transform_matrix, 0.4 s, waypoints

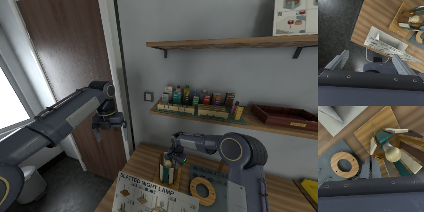R 522 -138 960, 0 0 -100, 77 63 0, 4. L 457 186 1260, 0 0 -100, 0 -100 0, 110. Base. Camera 66 -5 1592, 91 -5 -41, -5 -100 0
right matrix: -0.633 0.774 0.002 0.522 0.774 0.633 -0.004 -0.138 -0.004 -0.001 -1.000 0.960; gripper: 0.004
left matrix: 1.000 0.000 -0.002 0.457 0.000 -1.000 0.000 0.186 -0.002 0.000 -1.000 1.260; gripper: 0.110
base: 0.000 0.000 0.000

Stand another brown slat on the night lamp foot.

right matrix: -0.633 0.774 0.002 0.522 0.774 0.633 -0.003 -0.137 -0.004 0.000 -1.000 0.950; gripper: 0.000
left matrix: 1.000 0.000 -0.001 0.457 0.000 -1.000 0.000 0.186 -0.001 0.000 -1.000 1.260
